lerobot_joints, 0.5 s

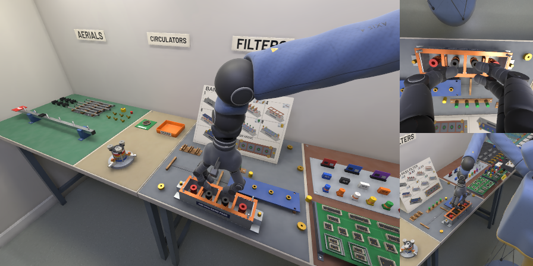R joints 117 13 -102 127 -68 16 121, 512 93 106, 0 4 -100, 12 99 4, 35, tips 0 -29 168, 15 28 170, -15 28 170. Torso joints 594. Camera 140 26 576, 78 27 -57, 32 -95 0
{"j1.pos": 116.7, "j2.pos": 13.4, "j3.pos": -102.0, "j4.pos": 126.8, "j5.pos": -67.6, "j6.pos": 16.1, "j7.pos": 121.2, "grip.pos": 23, "thumb_x.pos": 0.0, "thumb_y.pos": -29.4, "thumb_z.pos": 168.5, "index_x.pos": 15.2, "index_y.pos": 28.1, "index_z.pos": 169.6, "middle_x.pos": -15.2, "middle_y.pos": 28.4, "middle_z.pos": 169.6, "t1.pos": 594.3}

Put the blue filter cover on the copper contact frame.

{"j1.pos": 116.7, "j2.pos": 13.4, "j3.pos": -102.0, "j4.pos": 126.8, "j5.pos": -67.6, "j6.pos": 16.2, "j7.pos": 121.2, "grip.pos": 100, "thumb_x.pos": 0.0, "thumb_y.pos": -92.5, "thumb_z.pos": 176.8, "index_x.pos": 15.2, "index_y.pos": 89.9, "index_z.pos": 178.3, "middle_x.pos": -15.2, "middle_y.pos": 90.9, "middle_z.pos": 178.2, "t1.pos": 594.3}
